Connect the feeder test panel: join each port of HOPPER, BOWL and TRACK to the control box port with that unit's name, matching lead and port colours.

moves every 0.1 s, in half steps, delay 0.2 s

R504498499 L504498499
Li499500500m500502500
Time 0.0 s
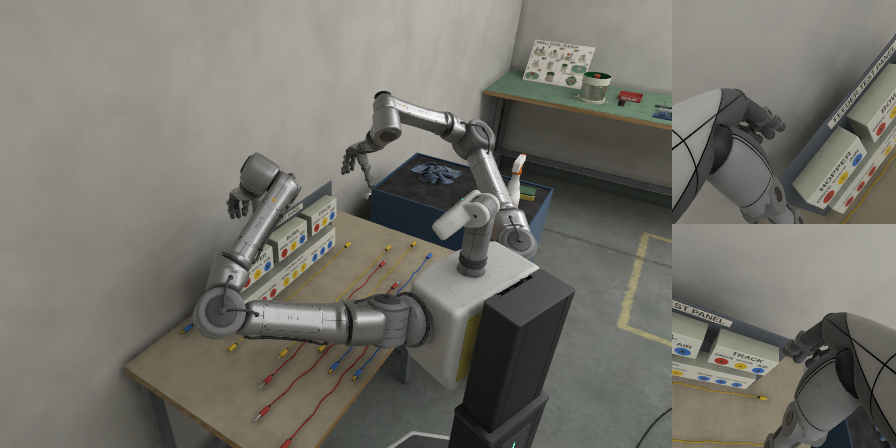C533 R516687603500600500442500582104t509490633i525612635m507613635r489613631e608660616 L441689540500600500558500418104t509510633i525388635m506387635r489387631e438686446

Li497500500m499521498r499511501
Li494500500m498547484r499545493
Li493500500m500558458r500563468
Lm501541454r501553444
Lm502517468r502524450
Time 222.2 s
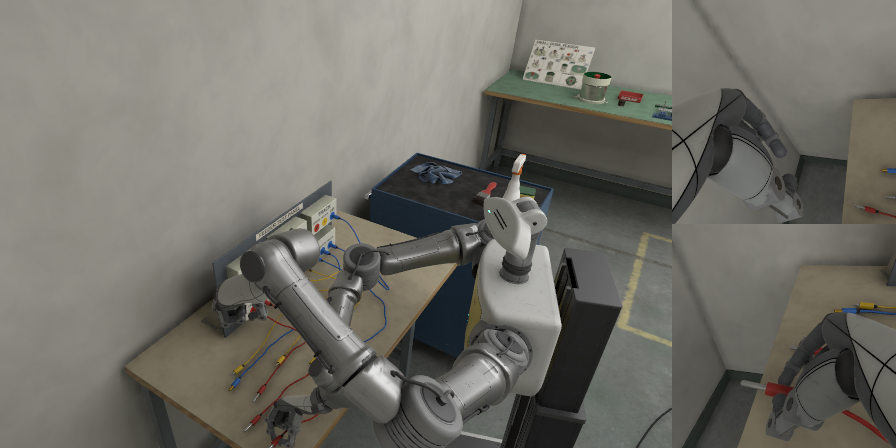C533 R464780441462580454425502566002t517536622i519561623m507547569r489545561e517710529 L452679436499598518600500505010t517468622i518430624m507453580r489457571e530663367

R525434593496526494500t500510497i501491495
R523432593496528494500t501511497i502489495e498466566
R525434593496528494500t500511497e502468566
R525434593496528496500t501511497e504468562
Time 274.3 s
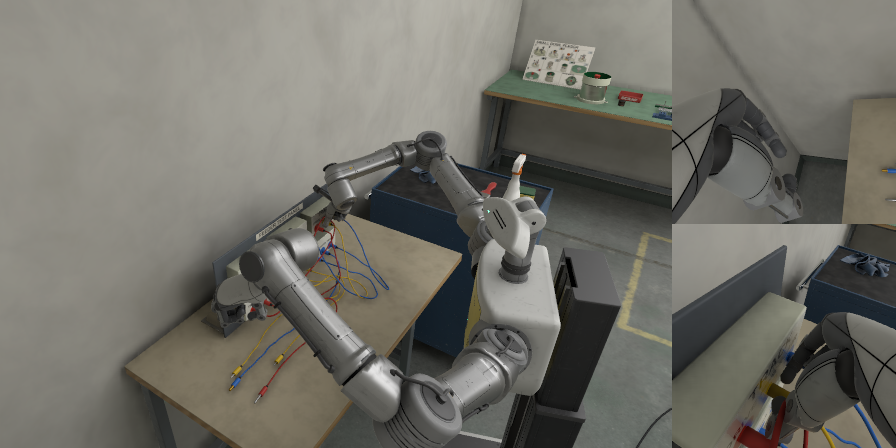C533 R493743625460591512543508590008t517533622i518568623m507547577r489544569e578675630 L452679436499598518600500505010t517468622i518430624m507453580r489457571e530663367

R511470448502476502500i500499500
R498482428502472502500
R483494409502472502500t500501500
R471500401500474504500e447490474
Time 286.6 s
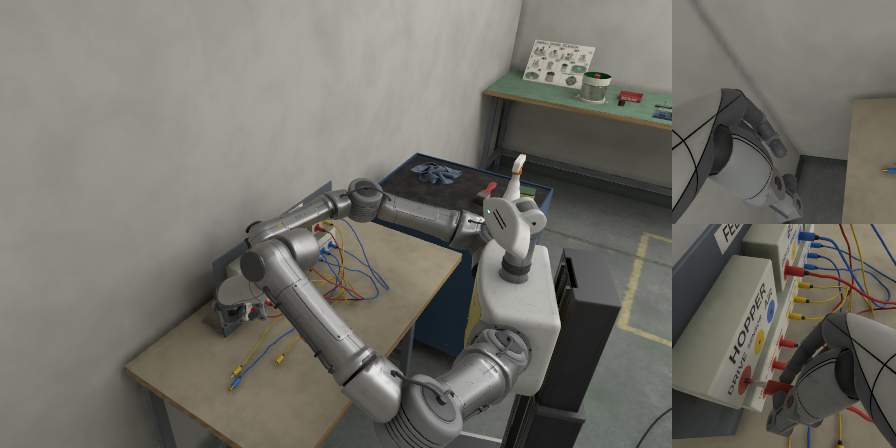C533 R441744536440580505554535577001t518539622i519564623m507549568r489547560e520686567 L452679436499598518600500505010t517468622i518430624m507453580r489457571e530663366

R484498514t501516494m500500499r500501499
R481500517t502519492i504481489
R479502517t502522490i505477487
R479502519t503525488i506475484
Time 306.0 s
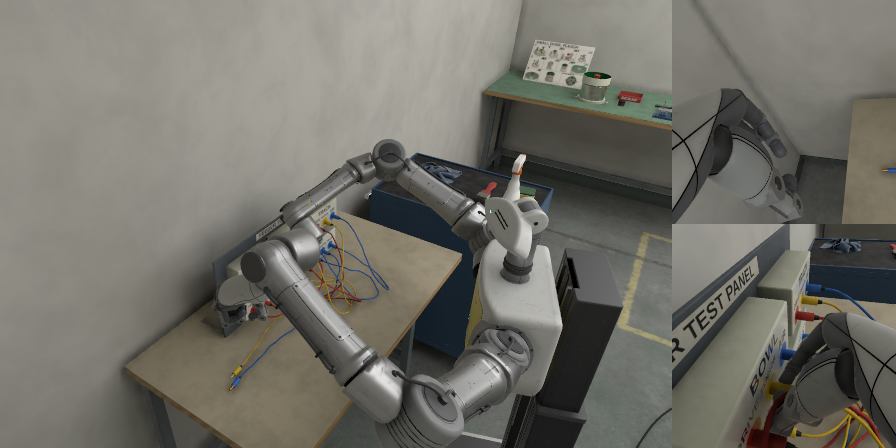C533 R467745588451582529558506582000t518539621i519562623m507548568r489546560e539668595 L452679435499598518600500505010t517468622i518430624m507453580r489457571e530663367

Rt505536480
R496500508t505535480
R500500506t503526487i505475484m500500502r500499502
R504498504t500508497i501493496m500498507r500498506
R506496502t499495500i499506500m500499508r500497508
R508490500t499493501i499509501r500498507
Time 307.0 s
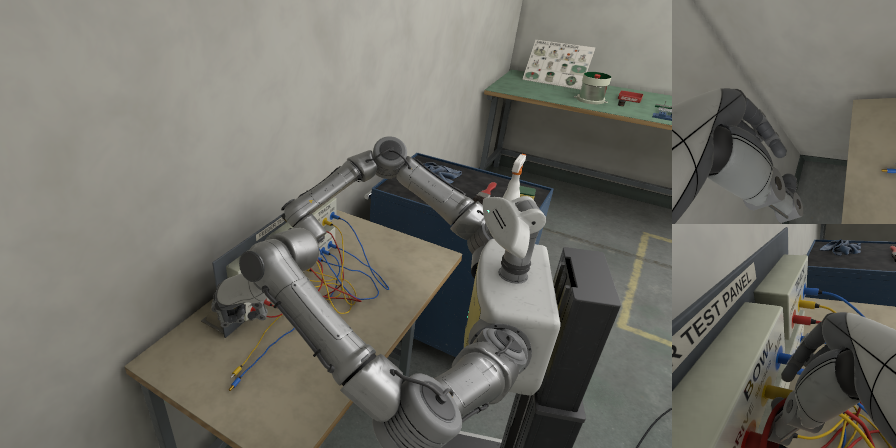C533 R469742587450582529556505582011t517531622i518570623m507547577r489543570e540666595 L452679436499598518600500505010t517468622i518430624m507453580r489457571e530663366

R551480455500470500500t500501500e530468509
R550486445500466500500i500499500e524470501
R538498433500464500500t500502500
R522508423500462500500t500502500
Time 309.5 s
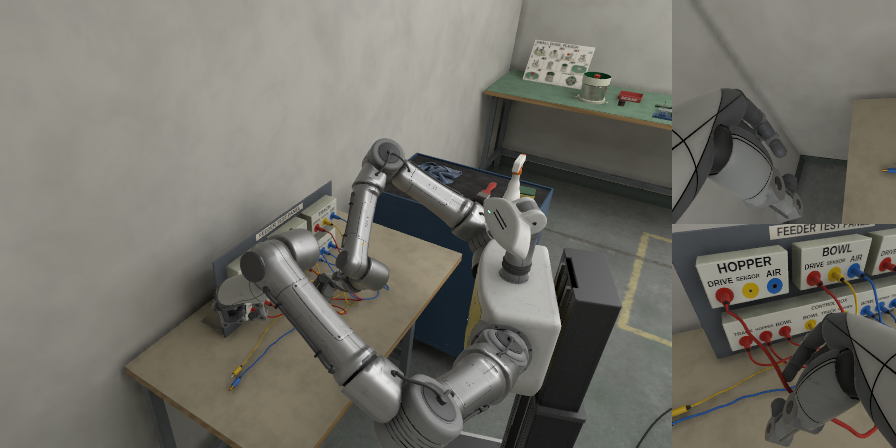C533 R482748521446581476464503593010t517532622i518570624m507547580r489543571e534658575 L452679436499598518600500505010t517468622i518430624m507453580r489457571e530663367

R500500508t498490500i499510500
R500498510t498489502i499511501
R500496510t498492502i499509503
R500488508t499495503
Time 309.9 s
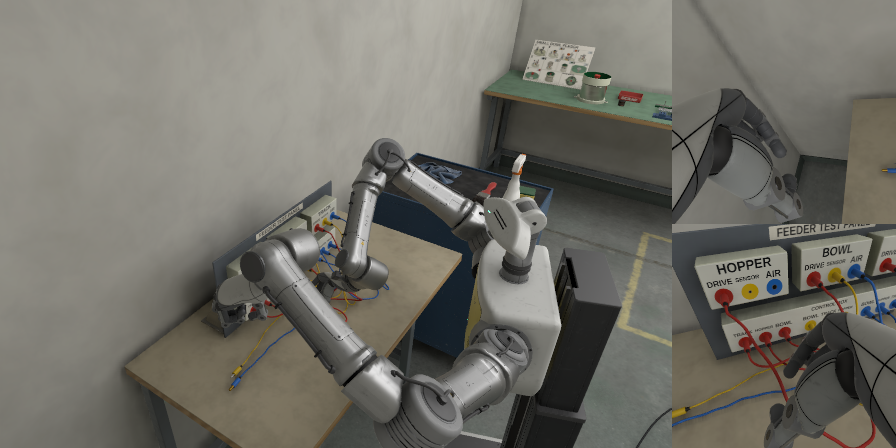C533 R482748522446581476464503593021t515525622i517577624m507547580r489543571e534659576 L452679436499598518600500505010t517468622i518430624m507453580r489457571e530663367

R502480506t499497502
R502472504
R502468504
R502466504
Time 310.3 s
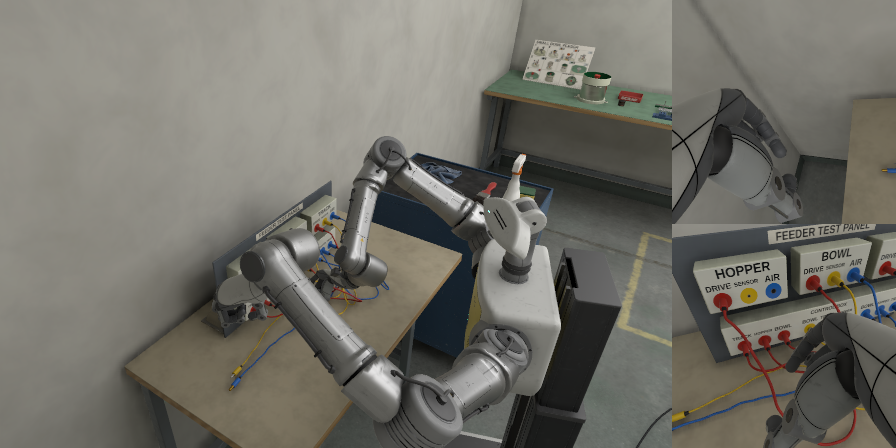C533 R481746523446581476464503593034t514516625i516586627m507547580r489543571e536657577 L452679436499598518600500505010t517468622i518430624m507453580r489457571e530663367

R502466502
R502472502
R502482502
R504490502
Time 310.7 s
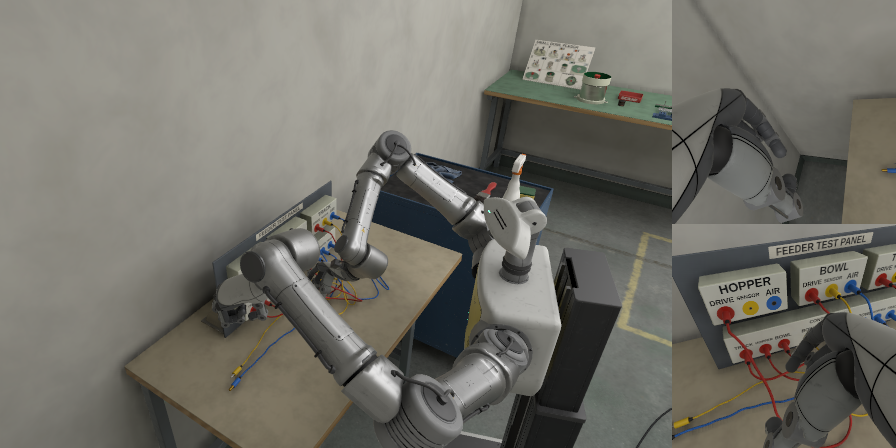C533 R481739524446581476464503593035t514515626i516586627m507547580r489543571e539654579 L452679436499598518600500505010t517468622i518430624m507453580r489457571e530663367

hold
hold
hold
R490500492500494502500t501504497i500497497
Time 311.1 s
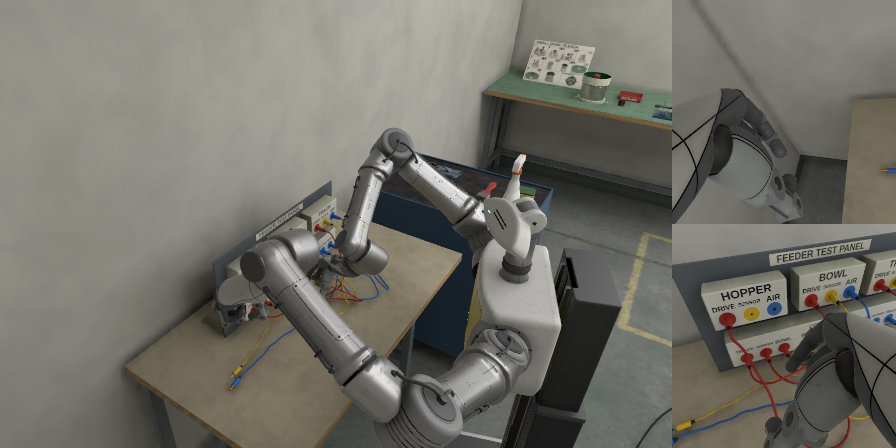C533 R481737524446581477464503593035t514515626i516586627m507547580r489543571e540653580 L452679436499598518600500505010t517468622i518430624m507453580r489457571e530663367

R475504479500488502500t502507497i501493497
R455508463500480500500t502510497i501491497e480516483
R436508446500472500500t501508498i501490499e475522477
R426510438500468502500t501505499e471530475
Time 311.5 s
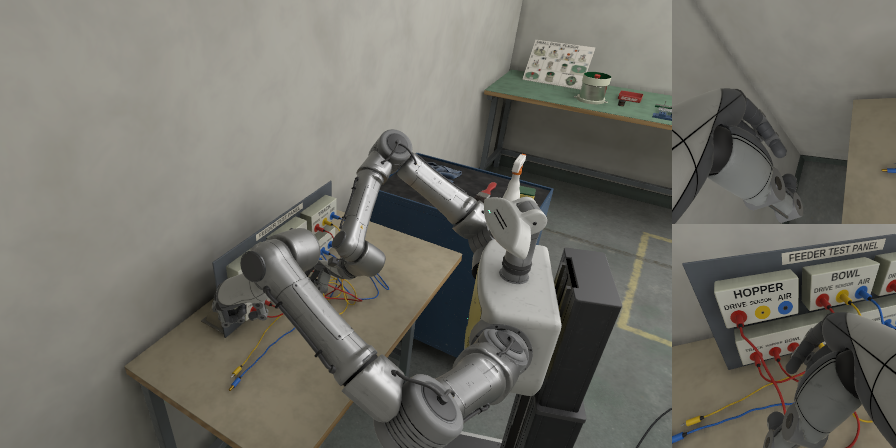C533 R477738520447581473459503591027t515521623i516581624m507547580r489543571e539654579 L452679436499598518600500505010t517468622i518430624m507453580r489457571e530663367

R420512434500466502500t501503500i501495500e469536475
R422518438500464502500i500496500
R424526444500464502500t500504500
R429546460500464504500t501504500i500498500
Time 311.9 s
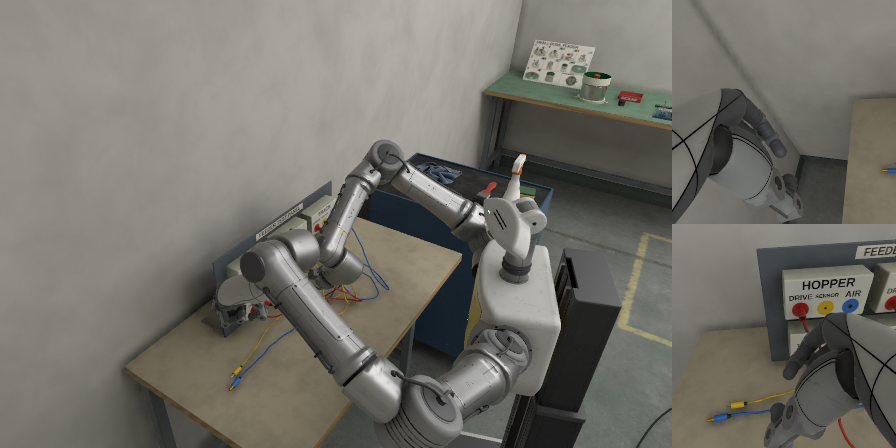C533 R461741506455581463439503579016t516527622i518572623m507547580r489543571e533659574 L452679435499598518600500505010t517468622i518430624m507453580r489457571e530663367

R433564474500464504500t500507498i501493497m500500499r500500499
R438580486498462504500t500501500i500499500m499500500r500501500
R442588494498462502500t500503499i500497499
R452592501500464502500t500499501i500503502m500500501
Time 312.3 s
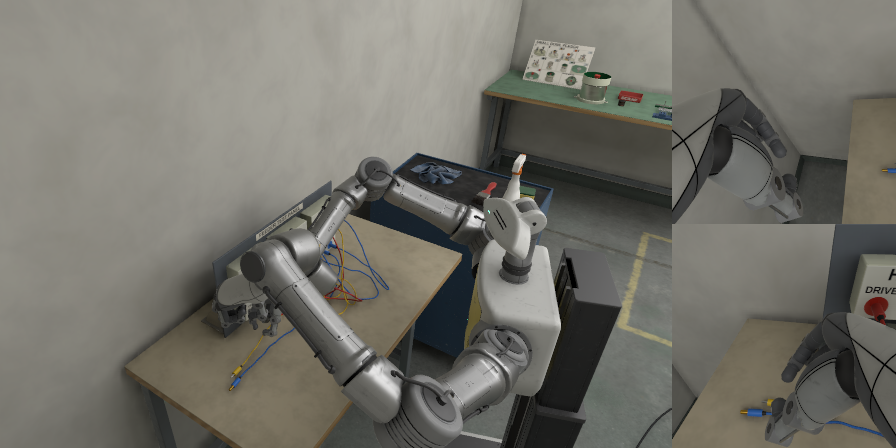C533 R446752497466581453420501560008t517533621i518567622m507547580r489543571e526671571 L452679436499598518600500505010t517468622i518430624m507453580r489457571e530663367

R460592501500464504500i500502501e478582497
R474586501498466504500r500499500e484570496
R486578506498468502500
R494558506500476502500
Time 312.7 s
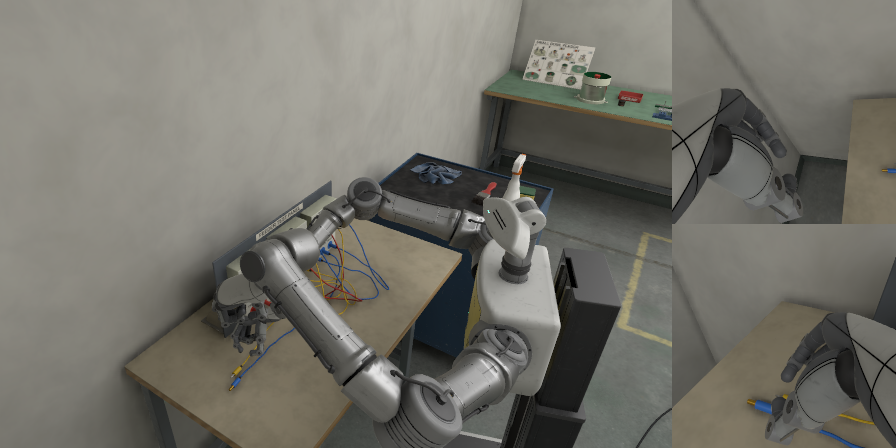C533 R436772496479581445407501537009t517533622i518569624m507547580r489544571e521688572 L452679436499598518600500505010t517468622i518430624m507453580r489457571e530663367

R498536506500484504500
R502518504
R504506502
hold
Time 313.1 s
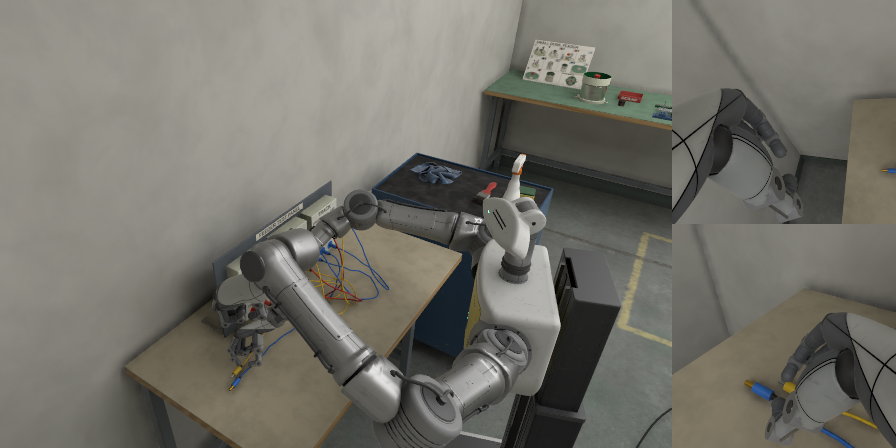C533 R434783497487581443402499521009t517532622i518569624m507547580r489543571e519697571 L452679436499598518600500505010t517468622i518430624m507453580r489457571e530663366

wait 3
R506498500
R508498500
hold
hold
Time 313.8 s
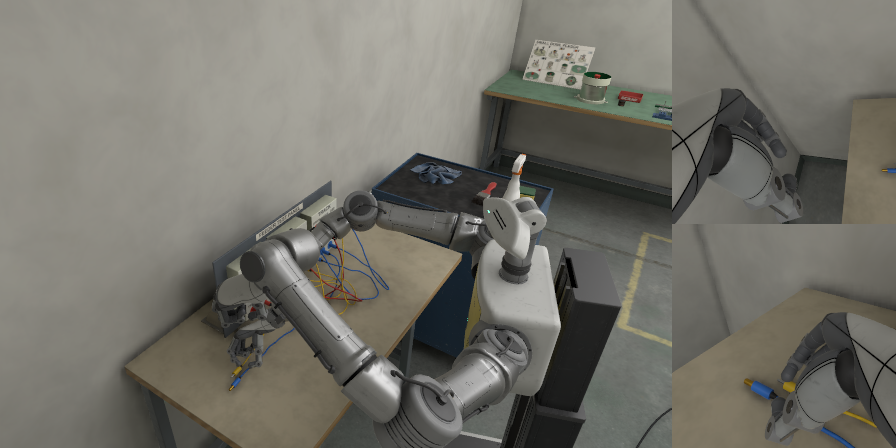C533 R434784497487581442402499521009t517532622i518569624m507547580r489543571e519698571 L452679436499598518600500505010t517468622i518430624m507453580r489457571e530663366

hold
R500504494500502500500
R492508486500506500500
R485516476500510498500
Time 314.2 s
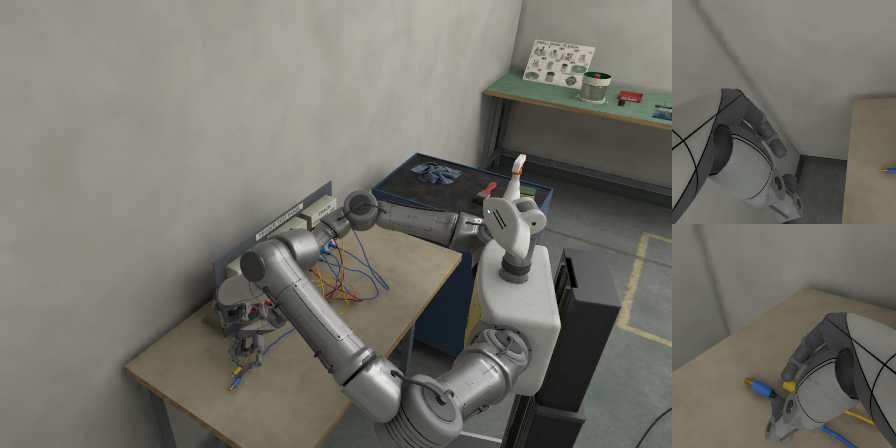C533 R434784497487581443402499522009t517532622i518569624m507547580r489543571e519698571 L452679436499598518600500505010t517468622i518430624m507453580r489457571e530663366

R479522469500514498500
R479524473500514500500
R485522480500510500500
R492520488500506502500
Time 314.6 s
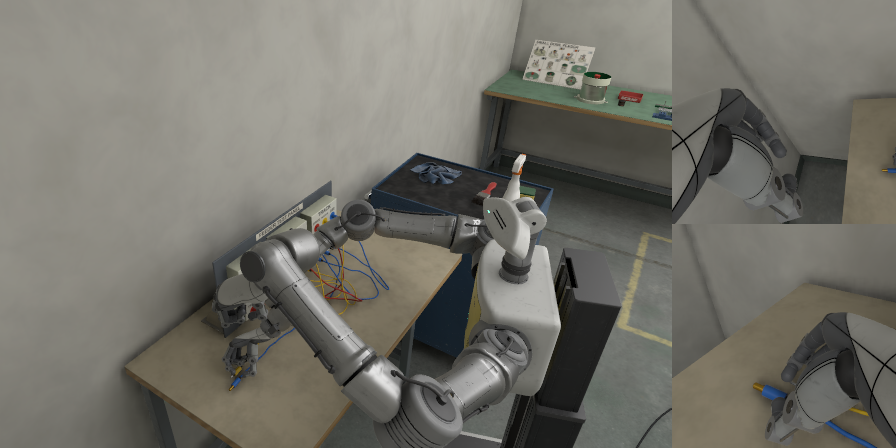C533 R430788491484581444404501529009t517532622i518569624m507547580r489543571e517702565 L452679435499598518600500505010t517468622i518430624m507453580r489457571e530663366

R500520496
R504516502
R506514502
Rr500501501
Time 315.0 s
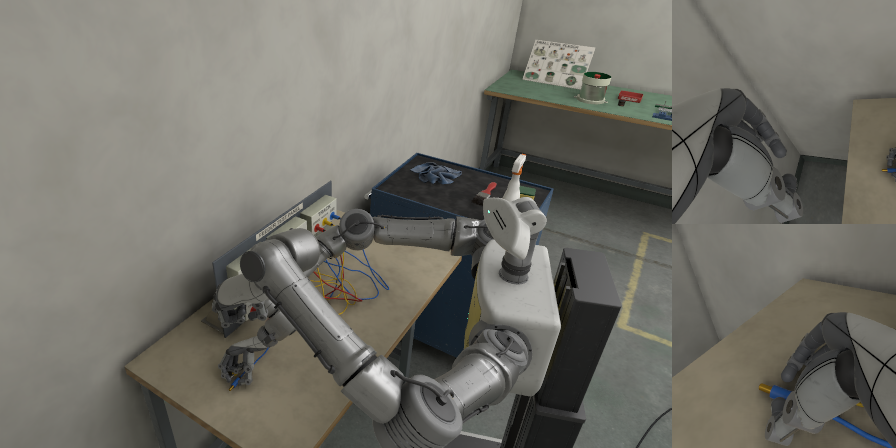C533 R427792489481581444405500532009t517532622i518569624m507547580r489543571e516707559 L452679436499598518600500505010t517468622i518430624m507453580r489457571e530663367

R506514500
hold
hold
R506510500r500500502
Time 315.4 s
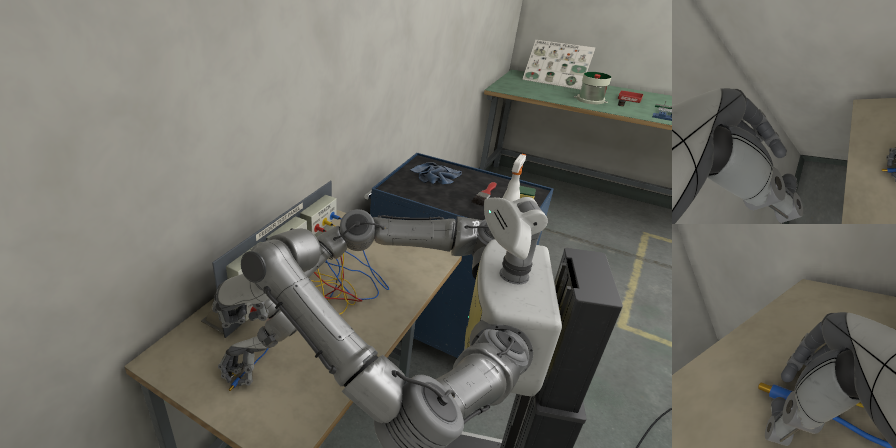C533 R427792489481582446405499532009t517532622i518569624m507547580r489544570e516707559 L452679435499598518600500505010t517468622i518430624m507453580r489457571e530663367

R504506500
R502504502
R500502502
R500504502
R500508502
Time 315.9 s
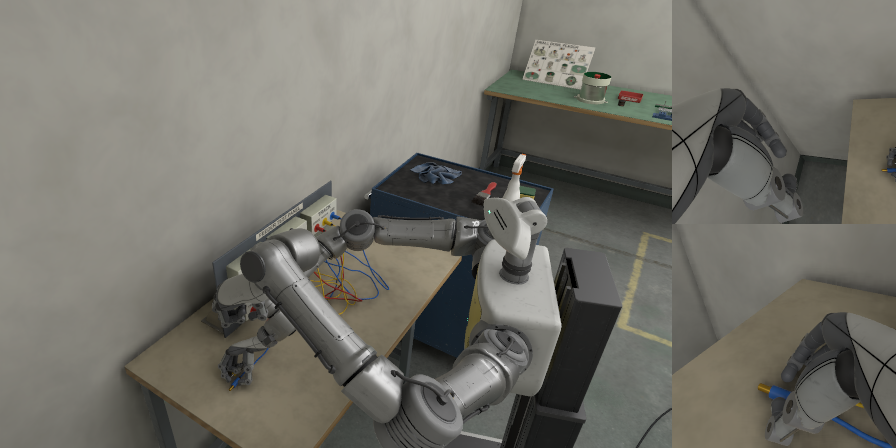C533 R427792489481582446405499533009t517532622i518569624m507547580r489544571e516707559 L452679436499598518600500505010t517468622i518430624m507453580r489457571e530663367

R502512502
R504514500r501500502
hold
hold
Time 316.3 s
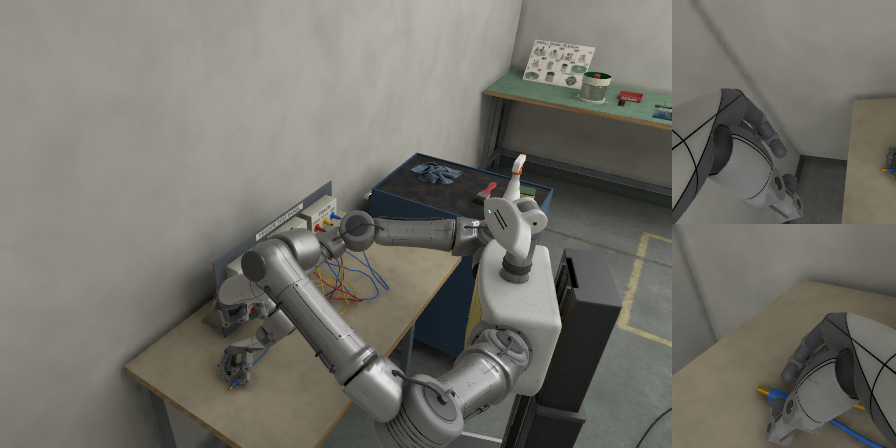C533 R426792490480582446405499533010t517532622i518569624m507547580r489543571e516708558 L453678436499598518600500505010t517468622i518430624m507453580r489457571e530663367

hold
R506514500r500500502
Ri500498500
Ri500495500r499500501
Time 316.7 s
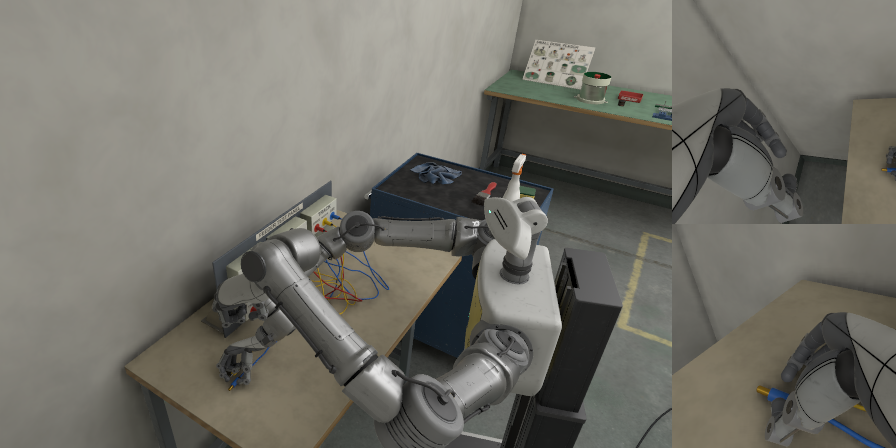C533 R426792490481582446405499532010t517532622i518569624m507547580r490543571e516708558 L452679436499598518600500505010t517468622i518430624m507453580r489457571e530663367

hold
Ri500495500
Ri501495500
Ri501495500
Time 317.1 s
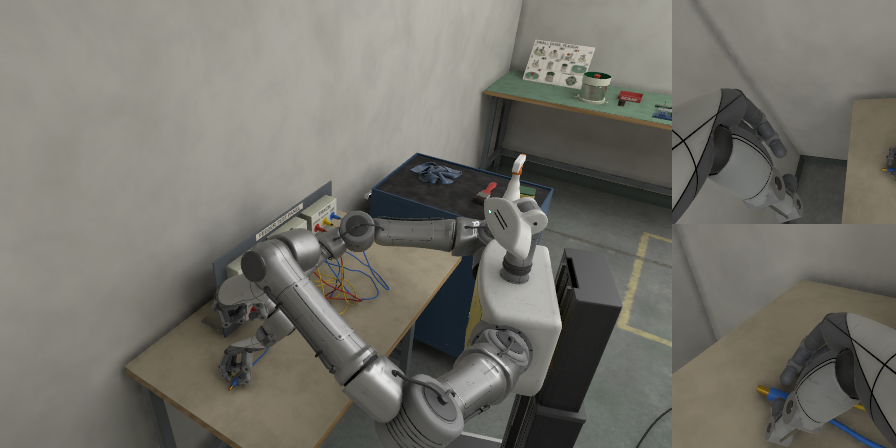C533 R426792490481582446405499532008t517532622i518565624m507547580r489543570e516708558 L452679436499598518600500505010t517468622i518430624m507453580r489457571e530663367

Ri501495500
Ri500495500
Ri500497500
Rt500503499i500498498m500500499r501500500
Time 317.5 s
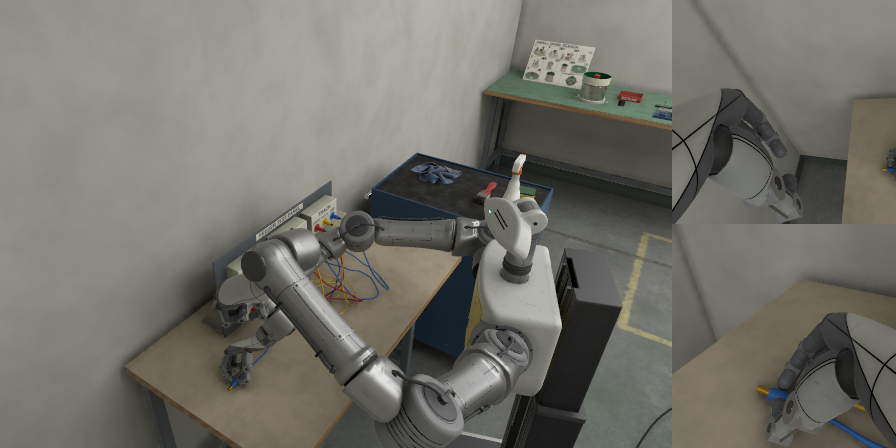C533 R426792490481582446405499533005t517532622i520559624m507547580r489543570e516708558 L453679436499598518600500505010t517468622i518430624m507453580r489457571e530663367

Rt501505499i501497497m500500496r501501497
Rt500505499
Rt500505499i500497499m500500496r500500497
Rt500505499i500497499m500500497r500501497
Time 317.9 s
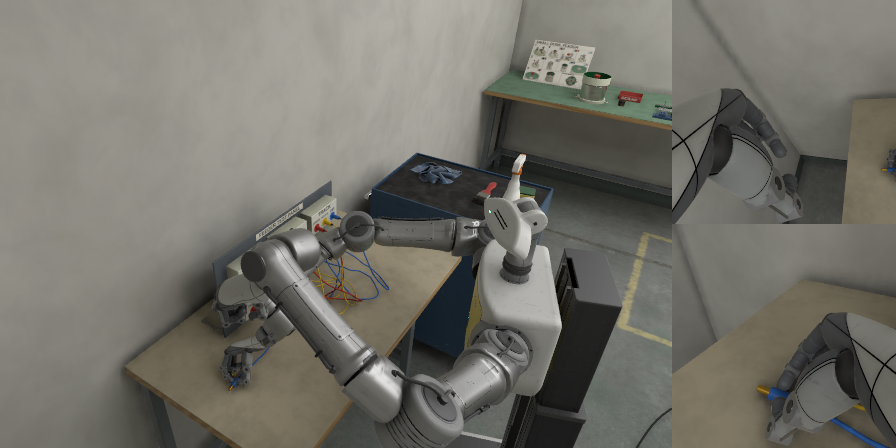C533 R426792490481582446405499532003t517533622i520557623m507547578r489544568e516708558 L452679436499598518600500505010t517468622i518430624m507453580r489457571e530663367

Rt500505499m500500497r500501497
Rt500504499m500500497r500501497
Rt500504499m500500497
hold
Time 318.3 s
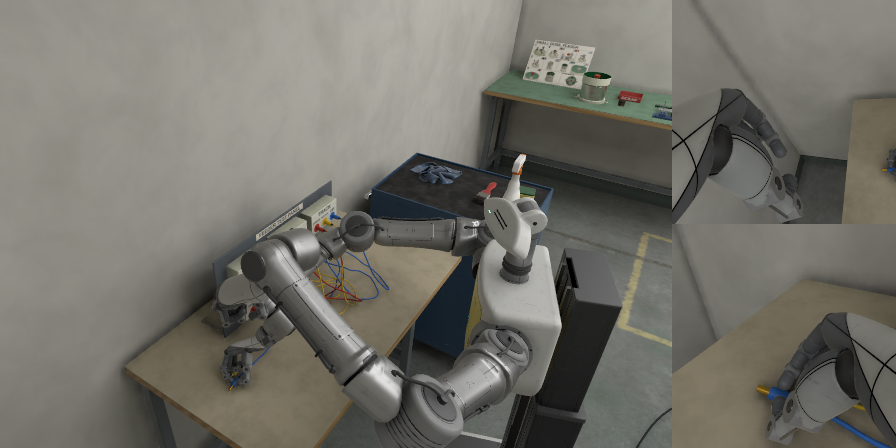C533 R426792490481582445405499532002t517533622i520557623m507547574r489545563e516708558 L452679436499598518600500505010t517468622i518430624m507453580r489457571e530663367

Rm500501497
Rt500504499
Rt500502500i500499500m500500499
Rt500499500i500501500m500499502
hold
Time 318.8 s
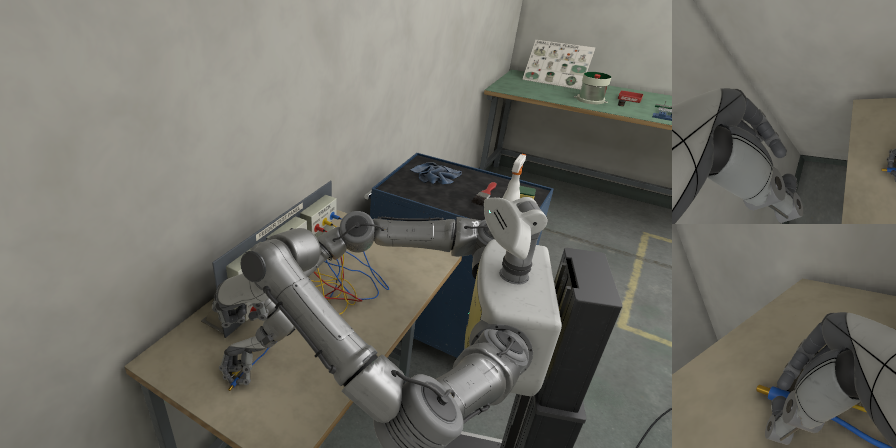C533 R426792490481581445405499532003t517533622i519557623m507548570r489545562e516708558 L452679436499598518600500505010t517468622i518430624m507453580r489457571e530663367

Rt500499500i500501500
Rt500499500i500501500
Rt500498500i500502500
Rt499495500i499505500
Ri499504500
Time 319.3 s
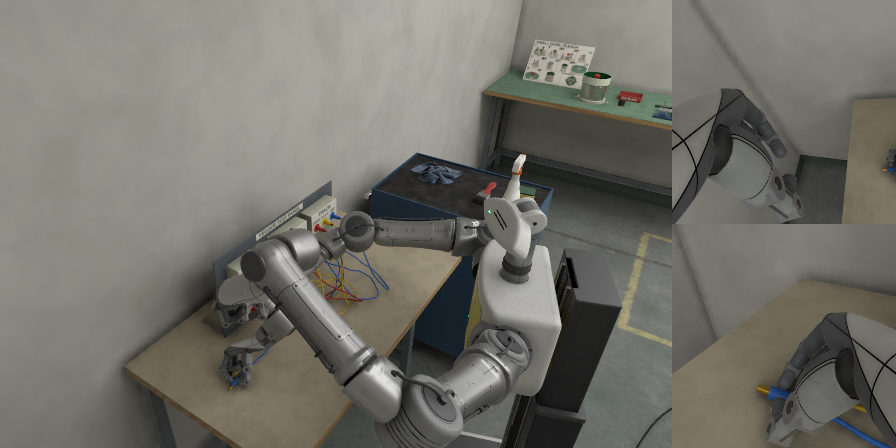C533 R426792490481582445405499532005t517532622i520559623m507547572r489545561e516708558 L452679436499598518600500505010t517468622i518430624m507453580r489457571e530663367

Rt500499500
hold
R506506502t500503500
R506498502t500503500
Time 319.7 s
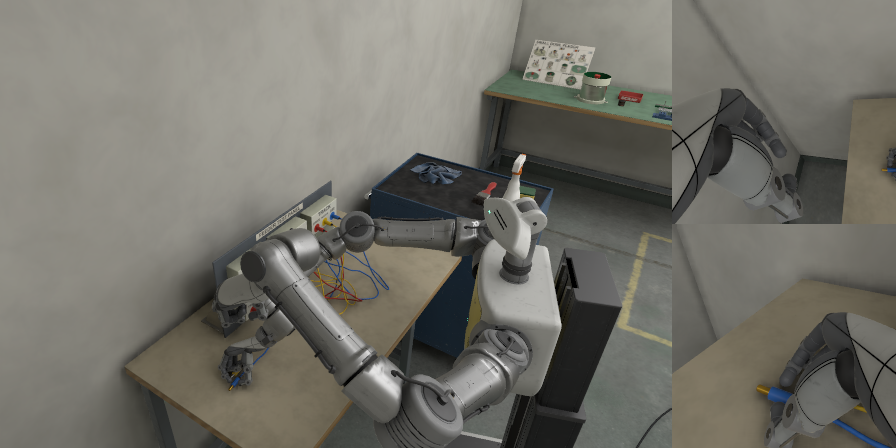C533 R426793490481582446405499532010t516528622i519563623m507547572r489545561e516708558 L452679436499598518600500505010t517468622i518430624m507453580r489457571e530663367

R514484512494502498500t500503500
R525468527t500503500
R531462535i499502500m500500502r500499503
R531470533i499506500m500501504r500499506
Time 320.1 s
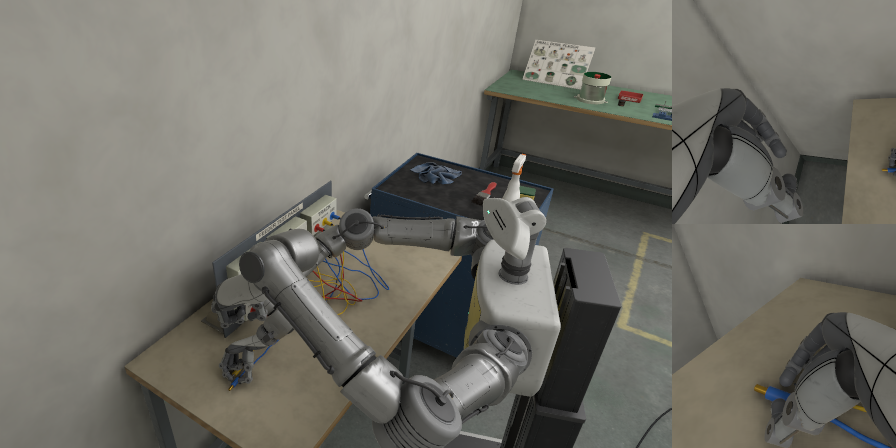C533 R427791491481581444406501533007t517531622i519563623m507547572r489545562e516707560 L452679436499598518600500505010t517468622i518430624m507453580r489457571e530663367

R523482521498500500500m500501504r500499506
Rt500500501m499501504r500499505
R506500502i500501501r500499504
Rt500499500m500500502
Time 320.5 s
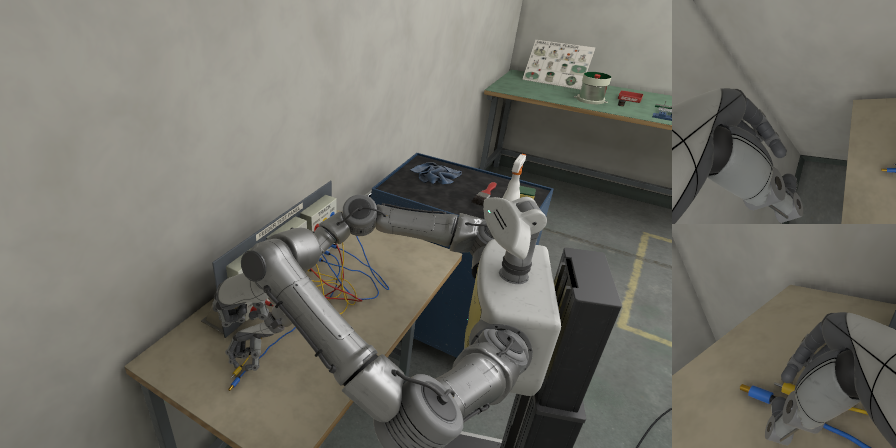C533 R432785497481580443406501533009t517533622i518569623m507548576r489544568e518700569 L452679436499598518600500505010t517468622i518430624m507453580r489457571e530663367

Rm500500502
R506494510500502500500
R507488520500508500500m500500502
R511484530502518500500m500499501
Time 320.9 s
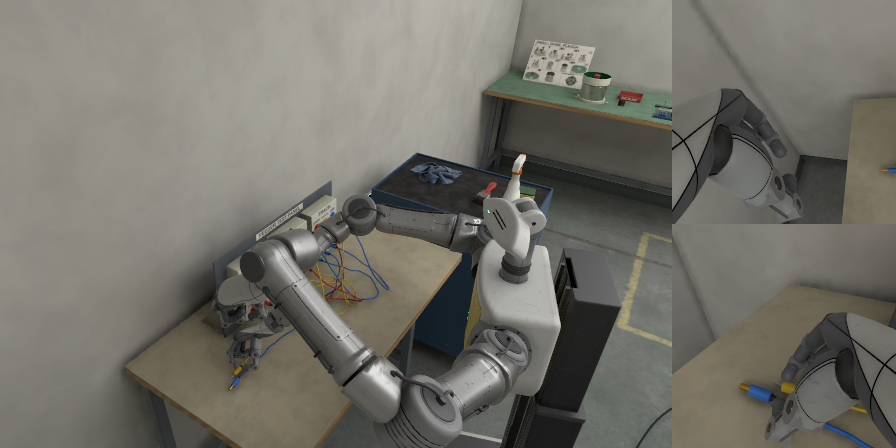C533 R432786497481580443406501533010t517532622i518569624m507548578r489543571e519700569 L452679436499598518600500505010t517468622i518430624m507453580r489457571e530663366

R515486540502526502500m500499501
R515492540502526502500
R511502530502520500500
R506506516502512500500
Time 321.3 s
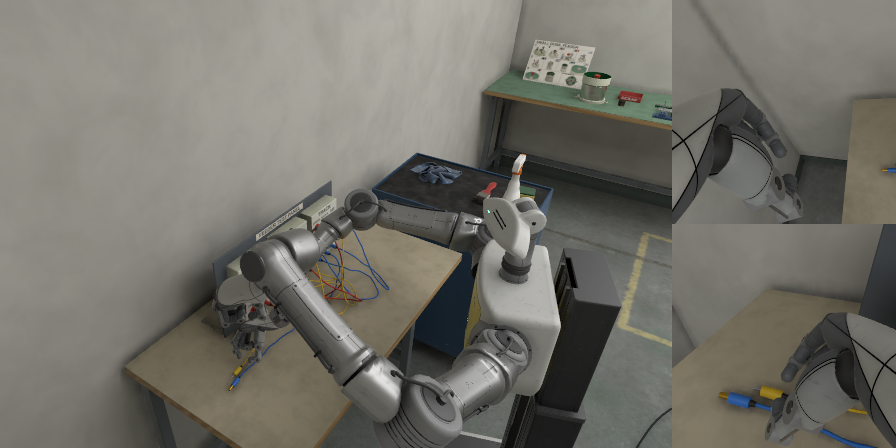C533 R434783504473580447411500546010t517532622i518569624m507547580r489543571e520698573 L452679436499598518600500505010t517468622i518430624m507453580r489457571e530663366

hold
hold
hold
hold
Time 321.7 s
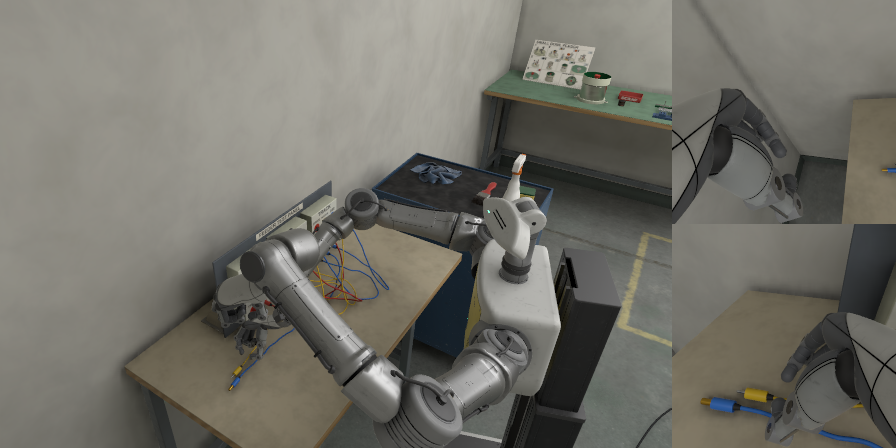C533 R434784507469581450415500553010t517532622i518569624m507547580r489543571e520698575 L452679436499598518600500505010t517468622i518430624m507453580r489457571e530663366

R498502496500498500500
R488508488500496500500
R479518479500494500500
R473522475500492500500
R477524477
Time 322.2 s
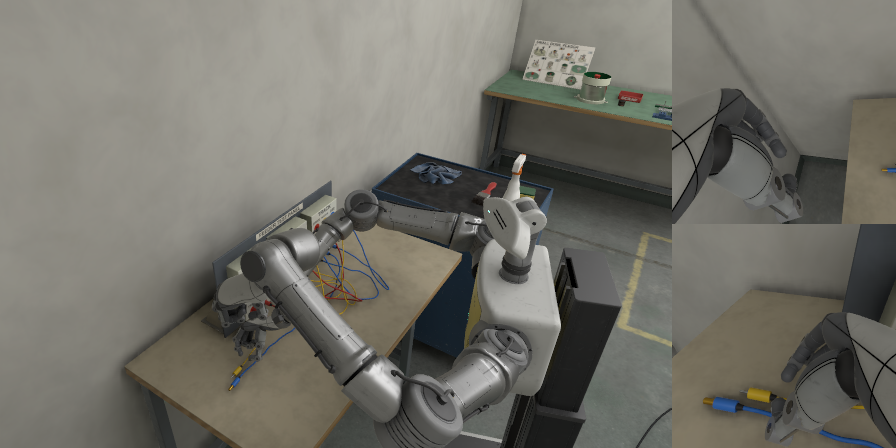C533 R433785505470581450414500552010t517532622i518569624m507547580r489543571e520700573 L452679436499598518600500505010t517468622i518430624m507453580r489457571e530663366

R484520486500496502500
R490516496
R494510504
R496506506498500500500
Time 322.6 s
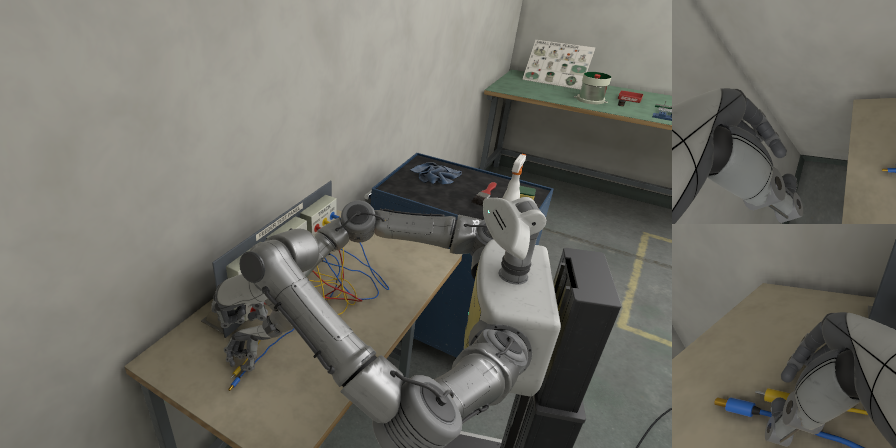C533 R427790501472581449412500548010t517532622i518569624m507547580r489543571e518705567 L452679435499598518600500505010t517468622i518430624m507453580r489457571e530663366

R496506504e496510490
R498508504e494508488
R502508502
R504506500t500501501
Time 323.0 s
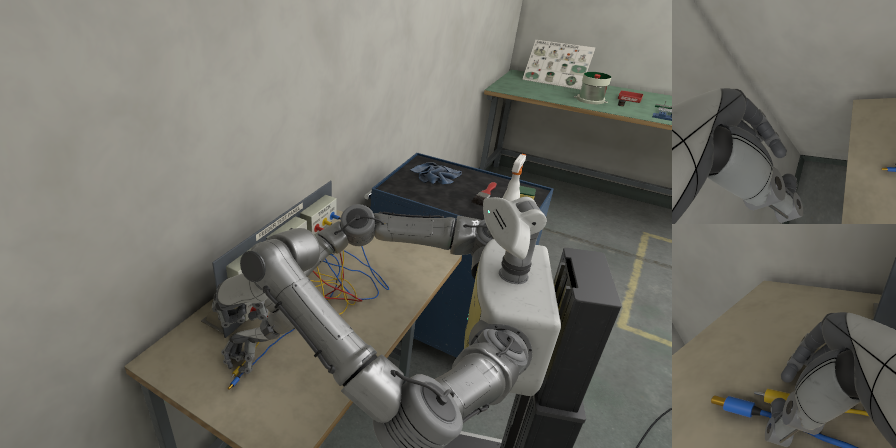C533 R426792501472581448412500547010t517532622i518569624m507547580r489543571e517707565 L452679436499598518600500505010t517468622i518430624m507453580r489457571e530663366

hold
R502504502
hold
hold
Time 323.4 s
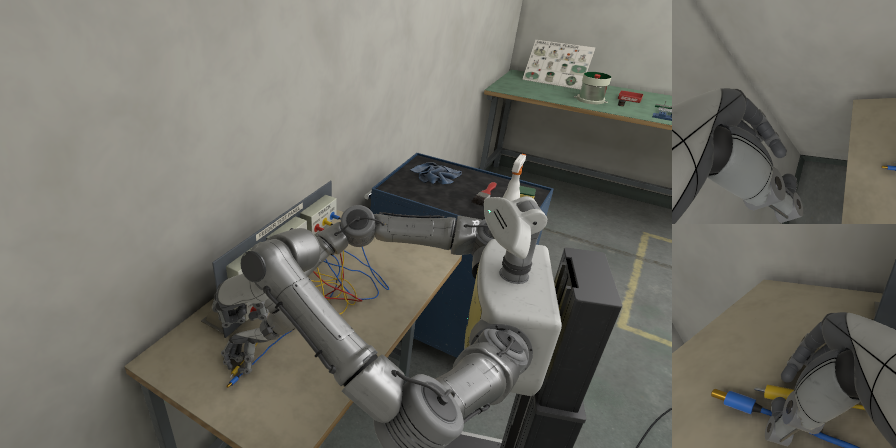C533 R426793501472581448412500547009t517533622i518569624m507547580r489543571e517707565 L453679436499598518600500505010t517468622i518430624m507453580r489457571e530663366

Rt500502501i500498500
Rt501505500i501495500
Ri501494500
Rt500502500i500494500
